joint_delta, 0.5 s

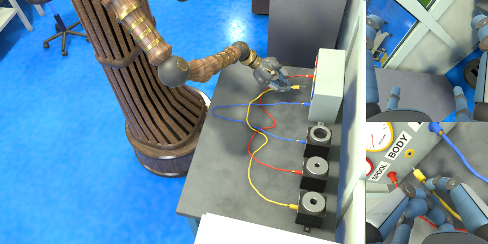R joints 31 51 -120 88 -8 -60 -82, 712 -5 59, 75 10 -65, -65 -8 -76, 0, tips 0 19 149, 10 0 176, 0 -24 109, -6 0 173. L joints 42 -1 -1 138 31 -87 64, 576 482 399, 83 5 -56, 5 -100 -1, 195, tips 0 110 179, 110 0 179, 0 -110 179, -110 0 179. Torso joints 518. Camera 886 -1081 1282, -36 49 -80, 90 41 -15

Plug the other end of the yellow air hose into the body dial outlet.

R502501499500499502500501t500505496i483500489m500498504r516500488
